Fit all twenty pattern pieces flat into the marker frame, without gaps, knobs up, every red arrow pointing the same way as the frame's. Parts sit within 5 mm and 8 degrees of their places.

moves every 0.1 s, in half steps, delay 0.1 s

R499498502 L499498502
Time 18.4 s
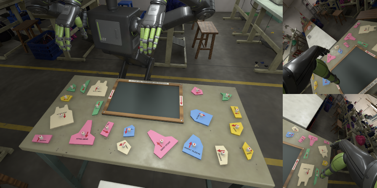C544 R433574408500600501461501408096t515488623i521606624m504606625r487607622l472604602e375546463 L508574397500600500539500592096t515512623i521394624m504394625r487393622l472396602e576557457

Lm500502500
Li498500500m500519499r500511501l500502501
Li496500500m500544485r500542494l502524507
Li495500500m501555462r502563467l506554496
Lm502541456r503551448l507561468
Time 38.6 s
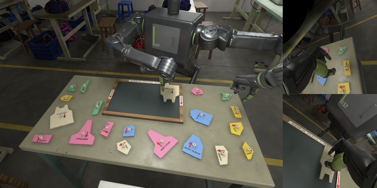C544 R527639409501600505514495599015t515526624i515568626m506544571r490542563l479539557e468589427 L606625373499600503528503404019t515478624i516431625m506456574r490460566l478461560e655581404

R427498479498426500500m500500502e508458498 L505498503500512500500t500499500i500502500
R428498477499426502500r500499501e510436500 L505498503500514500500t500494499i500506499m500500498r500499498l501500498
R429496472499426502500r500499501e505440505 L505498503500514500500t500498500i500502500m500501500r500500499l500500499e500488500
R431498470499426502500m500499501e498458507 L505498503500512498500t500494499i500506499m500500499r500500498l500500498e498480499
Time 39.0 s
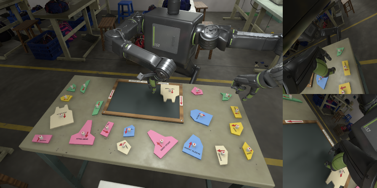C544 R511639404499600504460496592015t515526624i515568626m506544573r490542565l478539559e468581427 L608625373499600503518503402015t515475624i516433625m506456574r490460566l479461560e655581404

R432498465499426502500r500499501e488470509 L504496501500512498500t500501500i500498500m500500501r500500501l500500501e496478499
R431498462500426500500e478488512 L504496501498514500500e498478499
R434498457500426500500m500500501e468500514 L504496501500514500500e498482499
R437498454498428500500e461508516 L504496501500512500500m500500501e495484497
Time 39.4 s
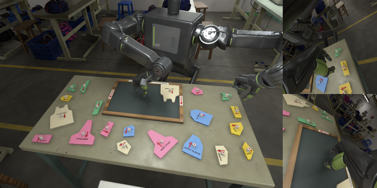C544 R496639396497600503418496557014t515526624i515568626m506543574r490540566l478539559e465574430 L609625373500600503508503400012t515473624i516434625m506456574r490460566l479461559e654577403

R438498449498426500500e458502521 L504498499500512500500e495484497
R439500445498426500500 L504498499498514500500
R440498441498426500500 L506498500500514498500e495484497
R441498438498426500500 L507498502500512498500
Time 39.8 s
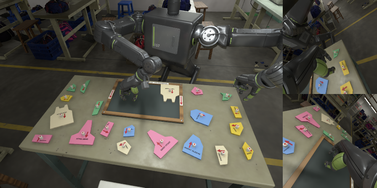C544 R483639385497600501400497505014t515526624i515568626m506543574r490540566l478539559e456574434 L610625373500600503498503400014t515474624i516433625m506456574r490460566l479461560e653574403

R442498434498426500500 L505500503500512500500e499486502
R444500431498426500500 L504508501500512500500
R445504427498426499500 L506530500500512500500e495486497
R449508426498430499500 L507550502498512500500e491476496
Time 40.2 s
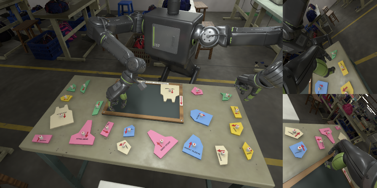C544 R470639370497600500412497452014t515526624i515568626m506543574r490540566l478539559e446572441 L612626373501600503489503401014t515474624i516433625m506456574r490460566l479461560e653572402

R454512431498436499500 L505562503498512499500e489484490
R463512443498448499500 L503564503500510500500e492508485
R477506465498466499500 L502546501500506500500
R489502482496482501500 L502524501
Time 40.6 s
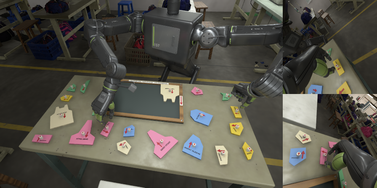C544 R461641355498600499443498418014t515526624i515568626m506543574r490540566l478539559e441576444 L613639373501600503480503402014t515474624i516433625m506456574r490460566l479461560e651570400

R497500495 L501506504
hold
R500500502500500498500
hold
